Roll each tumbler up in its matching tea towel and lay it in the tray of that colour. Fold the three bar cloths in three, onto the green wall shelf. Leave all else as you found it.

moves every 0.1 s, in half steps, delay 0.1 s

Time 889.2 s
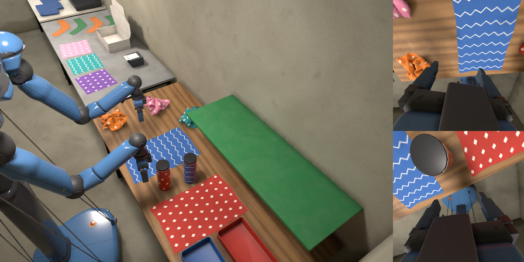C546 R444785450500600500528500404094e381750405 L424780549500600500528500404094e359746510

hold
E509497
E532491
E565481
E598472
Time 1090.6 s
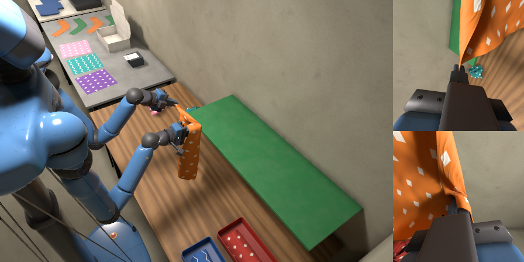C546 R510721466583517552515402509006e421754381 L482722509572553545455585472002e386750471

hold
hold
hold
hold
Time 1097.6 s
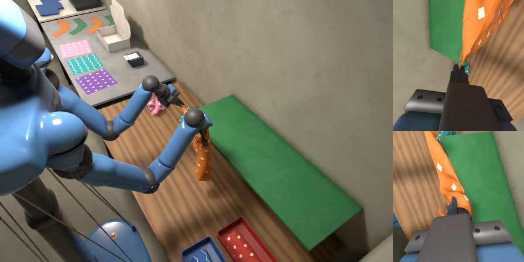C546 R515728471517581556586460532006e459737405 L488728514554577534435564459002e404741478

hold
hold
hold
hold
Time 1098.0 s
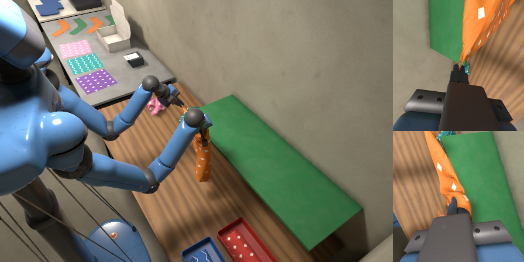C546 R515728471517581556586460532006e459737405 L488728514554577534435564459002e404741478

hold
hold
hold
hold
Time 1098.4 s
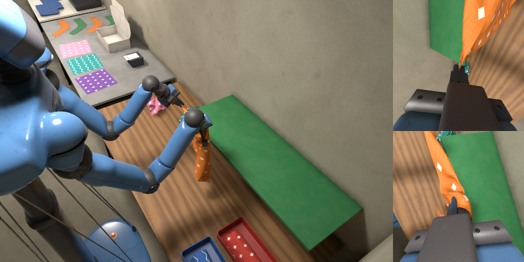C546 R515728471517581556586460532006e459737405 L488728514554577534435564459002e404741478

hold
hold
hold
hold
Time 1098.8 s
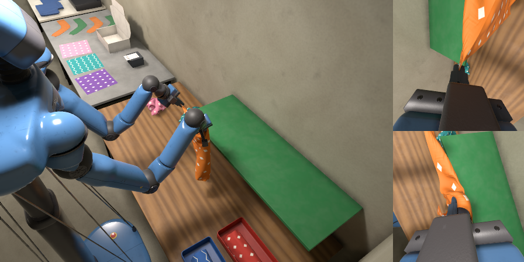C546 R515728471517581556586460532006e459737405 L488728514554577534435564459002e404741478

L500500500
R500506500497500498500 L502500501
R503514502490500496500 L505500503
R505522503487500494500 L508498503
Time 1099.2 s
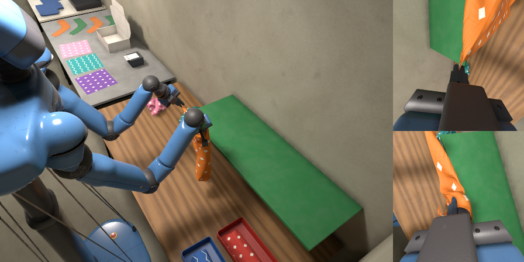C546 R515729471518582554586460533006e459737405 L489728514554577534435564459002e404741478

R506528506484500492500 L510498504
R507532504484500492500 L510500506
R508530505485500490500 L510500506
R507530504483500489500 L511498505
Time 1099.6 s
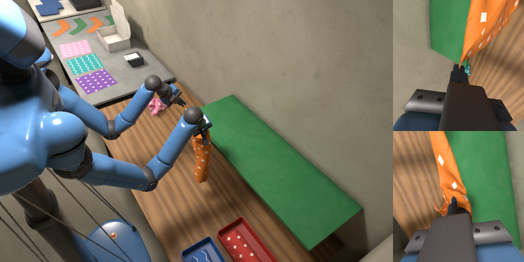C546 R516735472522587544583459537006e457737407 L491728515554577534435564459002e405740479

R508530503482500491500 L511498505
R508528503482498491500 L511500505
R507528504482500491500 L510500506
R507528504485500490500 L510498506
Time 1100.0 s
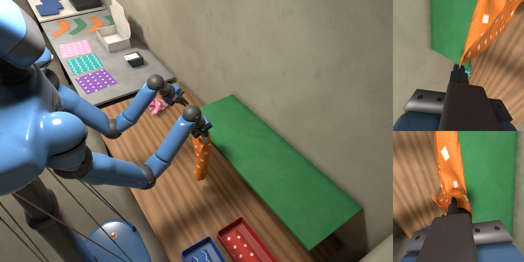C546 R518742473529590532580459544006e455737410 L494728516554577534435564459002e407739479

R507528504485500490500 L508498505
R505524503487500494500 L508498503
R504514500492500495500
R503506499495500497500 L502500501
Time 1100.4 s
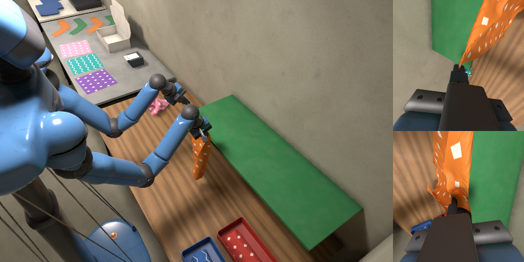C546 R520748474534591523578459548006e453737412 L496728517554577534435564459002e408738480

hold
hold
hold
hold
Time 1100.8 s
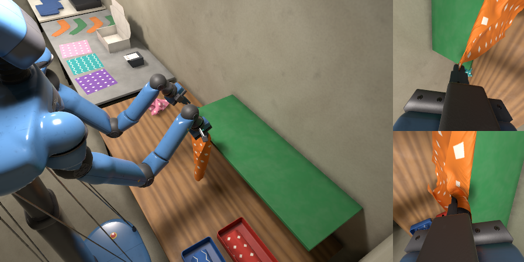C546 R520748474534591522577459548006e453737412 L496728517554577534435564459002e409738480

hold
L497498501
hold
hold
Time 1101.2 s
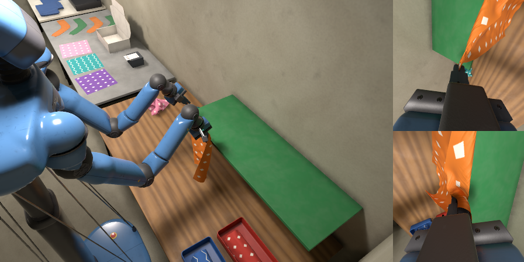C546 R520748474534591522577459548006e453737412 L496728517555577534435564459002e408738480

hold
hold
hold
hold
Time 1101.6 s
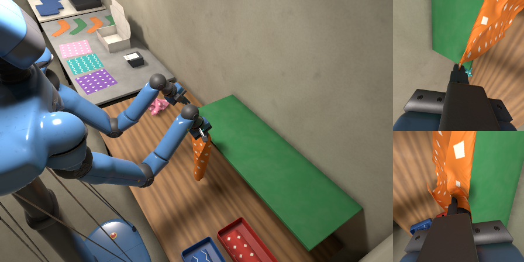C546 R520748474534591522577459548006e453737412 L496728517554577534435564459002e408738480

hold
hold
hold
hold
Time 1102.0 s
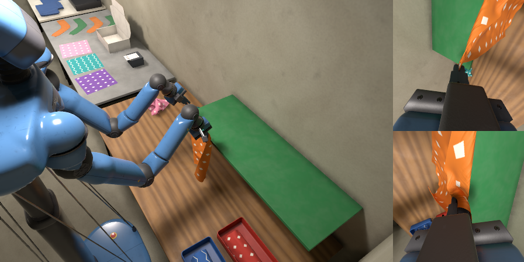C546 R520748474534591522577459548006e453737412 L496728517554577534435564459002e408738480

hold
hold
hold
hold
